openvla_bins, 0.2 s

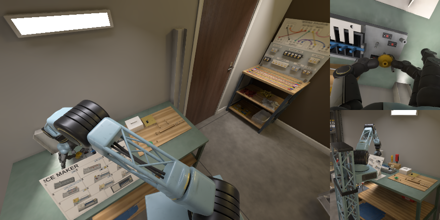R -603 305 879, -1 73 69, -72 47 -51, 29, tips 0 -27 158, 30 102 173, 0 25 160, -30 101 174. Base. Camera 928, 0 -73 -69

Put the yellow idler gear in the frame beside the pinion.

128 129 130 128 128 128 25 128 128 128 128 128 128 128 128 128 128 128 128 128 128 128
